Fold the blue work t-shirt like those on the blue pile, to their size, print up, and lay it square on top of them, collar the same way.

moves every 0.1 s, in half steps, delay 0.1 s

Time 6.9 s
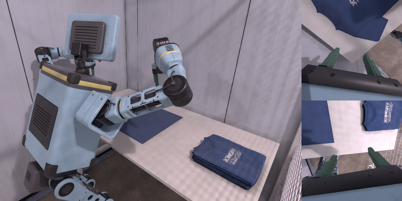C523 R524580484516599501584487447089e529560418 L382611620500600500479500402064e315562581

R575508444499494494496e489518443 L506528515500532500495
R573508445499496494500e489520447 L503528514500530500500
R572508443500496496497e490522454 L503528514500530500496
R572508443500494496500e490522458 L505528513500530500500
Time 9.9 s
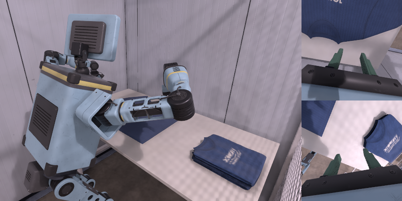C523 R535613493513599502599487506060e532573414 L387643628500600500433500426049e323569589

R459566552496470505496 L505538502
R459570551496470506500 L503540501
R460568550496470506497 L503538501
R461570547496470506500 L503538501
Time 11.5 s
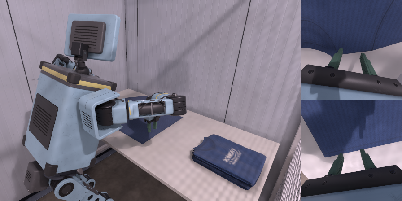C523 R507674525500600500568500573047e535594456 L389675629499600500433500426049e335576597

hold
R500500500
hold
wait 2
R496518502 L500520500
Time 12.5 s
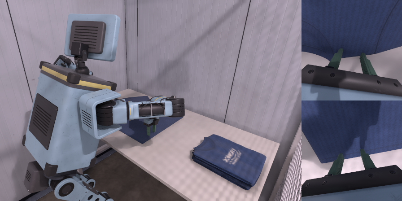C523 R506682526500600500567500574047e534599459 L389682629499600500433500426049e338579598

R500518500 L499518498
R500510500 L500510500500500500497
R500512500 L499512498498500501496
L499512498498500501500
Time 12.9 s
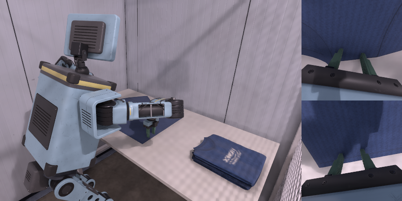C523 R506685526501600500567499574047e533601460 L390685629500600501433501426046e340581599

L497512499498500501503
hold
hold
R500512500498500501500
hold
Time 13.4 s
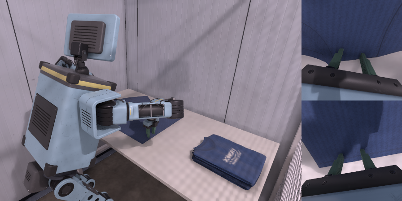C523 R506685526500600500567499574047e533601460 L390685629500600501433501426047e340581599

hold
R502510499498500501495 L497510499498500501494
R502508499498500501490 L497508499498500501490
hold
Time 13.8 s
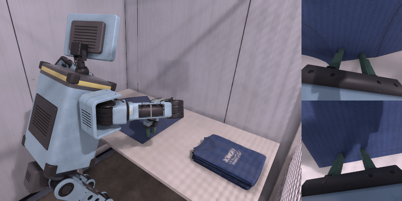C523 R506685526500600500567500574047e533601460 L390685630501600501433501426042e339581599

hold
hold
R499508498500500500494 L496508497499500503494
hold
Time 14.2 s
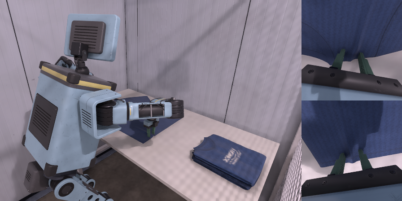C523 R506685526500600500567500574032e533601460 L390685630501600500433501426032e339581599

R498508496498500501495 L496508497498500501495
hold
R499508498498500501495 L497508499498500501494
hold
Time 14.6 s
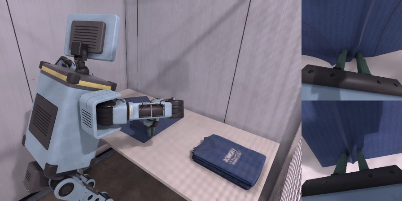C523 R506685526500600500567500574023e533601460 L390685629501600500433501426022e339581599

R499508498498500501494 L495508498499500503495
hold
R501508497498500501494 L496508497499500503494
hold
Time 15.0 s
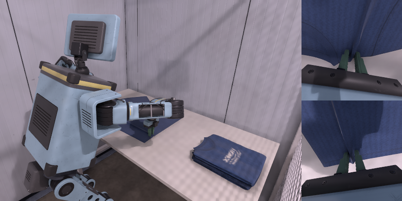C523 R506685526500600500567500574012e533601460 L390685629500600500433501426012e339581599

L496510500498500501500
R499508498500500500494 L496510500498500501494
R499510498499500498494 L496508500498500501494
hold
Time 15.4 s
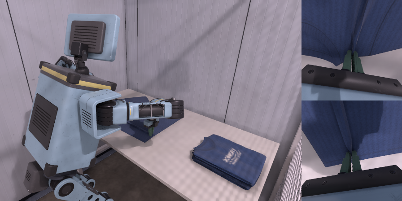C523 R506685526500600501567500574005e533601460 L390685630501600500433501426004e339581599

R501508497498500501500
hold
R499510498498500501490
hold
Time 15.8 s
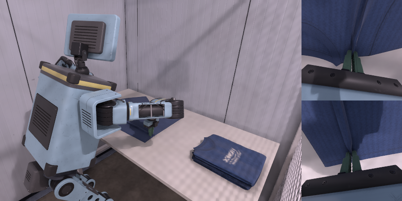C523 R506685526500600501567500574004e533601460 L390685630501600500433500426004e339581599

hold
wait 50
R502494499500500500500e502488499 L498494501501500502500
R504478500501500497500 L500478504502500499500
R508456503503500496500 L503458510504500498500
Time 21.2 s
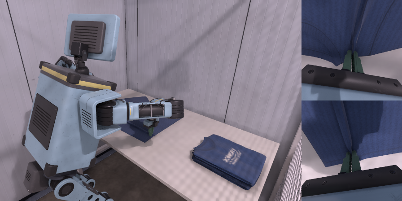C523 R506685526500600500567500574004e533600460 L390685629500600500433500426004e339581599

R509442504503500496500 L506444512504500498500
R509438509504500498500 L509438513505500497500
R511440512504500495500 L512438514504500495500
R514440515504500495500 L513440516504500495500
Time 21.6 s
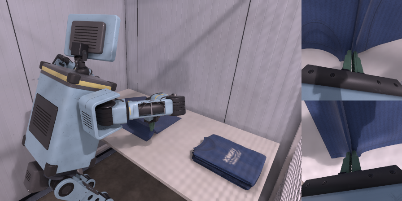C523 R508674527502600503567496574004e534594458 L391674632502600503433504426004e335577597

R514440515504500495500e500464496 L515440517504500495500
R515440517504500495500 L516440519504500495500
R516440519504500495500 L516440519504500495500
R519442519504500495500 L517442520507500496500
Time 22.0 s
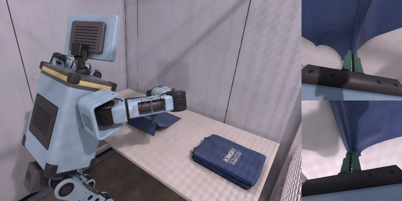C523 R511661531506600507567491574004e534587457 L394661635506600506433509426004e332573595

R520442521506500495500 L518444522507500496500
R521444523506500495500 L521444523504500495500
R522444525506500495500e494472505 L521444523504500495500
R524446526505500493500e493472508 L523446527506500495500
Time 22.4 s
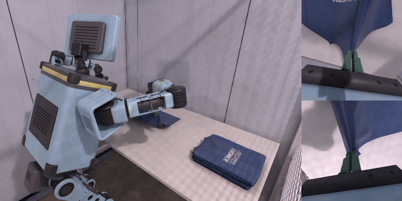C523 R515648535509599511566486573004e534582456 L398648640510599510434514427004e332569594

R525448527505500493500e493476508 L524448528506500495500
R527452531506500495500e492478511 L527450531507500496500
R531448534506500495500 L531448534506500495500
R533456533506500495500 L531458534506500495500
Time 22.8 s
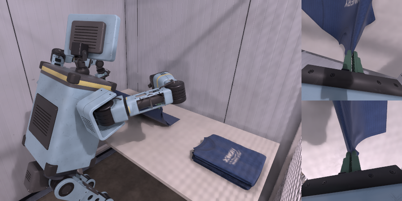C523 R520636541514598515566480573004e532576458 L403636646514598515434520427004e335565593

R532454535506500495500 L533456537506500495500
R533458537506500495500 L533458537506500495500
R535460538506500495500 L533460537506498495500
R533466535506500495500 L532466535507498496500
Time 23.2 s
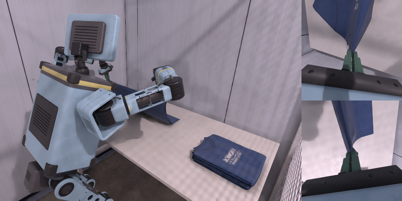C523 R527626549517597519565474572004e530574462 L410626653518597519435526428004e342562594

R529470530504500495500 L528472533505500497500
R522478525504500495500 L522480525
R514486518 L514486518503500496500
R508492507 L507492510
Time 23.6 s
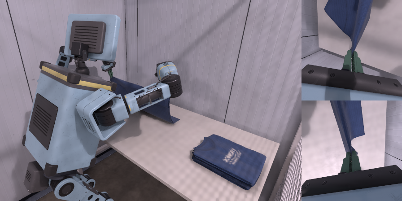C523 R533620555520595522564470571004e528572466 L416620660520596522436529429004e349561595

R503496501
hold
hold
hold
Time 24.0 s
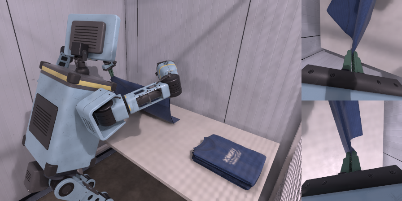C523 R534619556520595523564469571004e528572467 L417619661521595523436531429004e350561595

hold
hold
hold
hold
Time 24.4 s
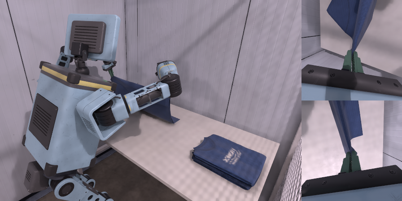C523 R534619556520595523564469571004e528572467 L417619661521595523437531429004e350561595

hold
hold
hold
hold
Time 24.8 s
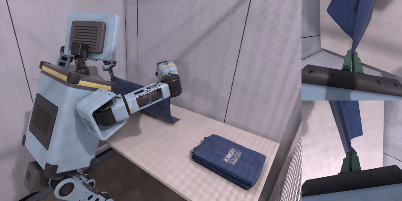C523 R534619556520595523564469571004e528572467 L417619661521595523437531429004e350561595

hold
hold
R500500500
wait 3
R494506492e503494489 L494506492
R485512483501500497500 L485512483502500499500
R477518473503500496500 L476518474
R472524467504500498500 L470522468504500498500
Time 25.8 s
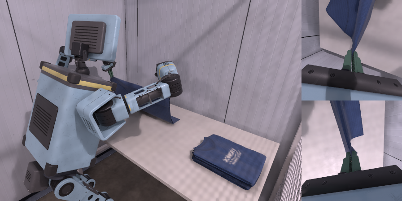C523 R532621555521595523564469571004e529571465 L416621659521595523437531429004e347562595

R469528466504500498500 L469526466504500498500
R472528467503500496500 L469528466503500496500
R473530469503500496500 L472530467503500496500
R471530470e510506475 L473530469
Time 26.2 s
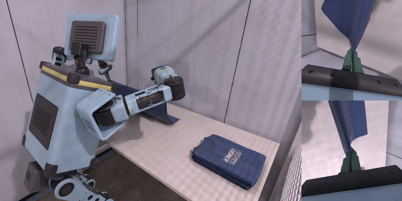C523 R526626548523594526563465570004e531573458 L409626652523594526437534430004e336563593

R473532469502500499500e507504478 L474532471502500499500
R474534471502500499500 L474534471504500498500
R475536473504500498500 L474534471
R475538473 L474536471501500497500
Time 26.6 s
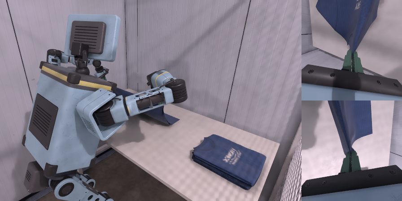C523 R521633542524593527562463569004e533575454 L404633646524593528438537431004e327567591

R476536472501500497500 L476536474
R475538473 L476538474502500499500
R476538474502500499500 L476538474
R477538473502500499500 L476540474502500499500
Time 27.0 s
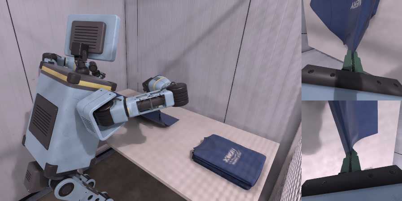C523 R515641536526592528562462569004e534578451 L398641640526592528438538431004e319574588

R476540472502498499500e505512488 L477538473
R475538473504498498500 L476538472501500497500
R476536474 L475538473504500498500
R476536474501500497500 L476536474504500498500
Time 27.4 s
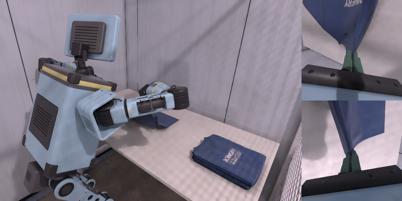C523 R510650530526592530561460568004e535582449 L393650634526592529439539431004e311582586

R476538472 L476536474
R476538472 L476536474502500499500
R476538472502500499500 L475538473502500499500
R475538473 L475538473
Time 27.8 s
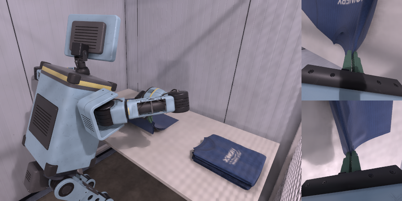C523 R505658524527591531561459568004e536586449 L388658629527591531439541432004e304597580

R475538473502500499500 L475538473502500499500
R475538473502500499500e500520504 L476536474
R476536472 L475536473502500499500
R475534473501500497500 L475534473
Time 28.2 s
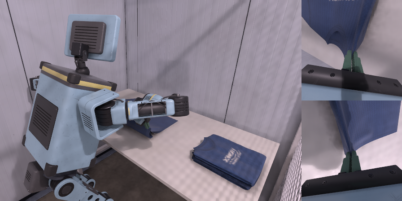C523 R500666518528591532561458567004e536592449 L383666623528591531439542433004e298613571

R473534469 L474534471502500499500
R473532469502500499500 L471532470
R472532467 L470530468
R470530468 L472530467
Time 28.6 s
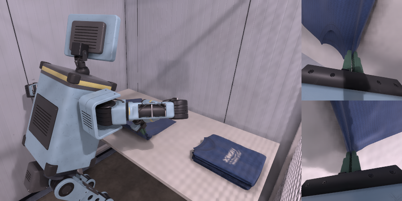C523 R494674512529590533560456567004e536598450 L377674617529590532440544433004e294622561

R474526471 L475526473
R476522474 L476522476
R483516480e496514506 L483516480
R488510486 L488512486
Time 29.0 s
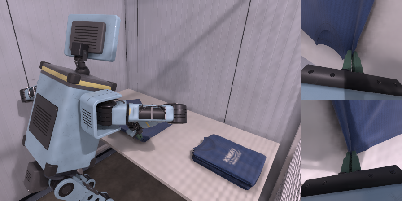C523 R488680505529590533560456567004e535605451 L371680610529590532440543433004e290627549

R495504494 L493506495
hold
hold
hold
